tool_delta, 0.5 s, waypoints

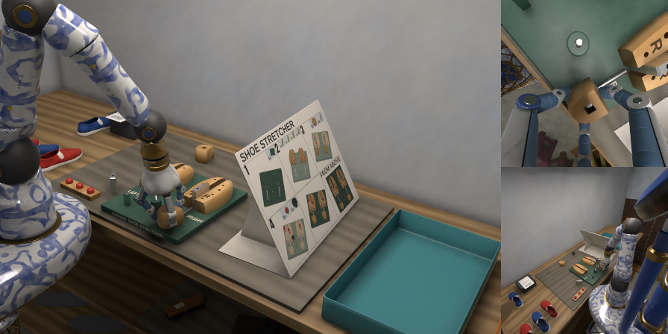R -185 690 1104, 9 99 14, 99 -8 -10, 48, tips 0 -31 147, 28 16 147, -29 16 146. Base. Camera 754, 1 45 89, 100 -3 0

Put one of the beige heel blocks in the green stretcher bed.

R500500504500500500506t500497500i503502500m497502501 B500500500
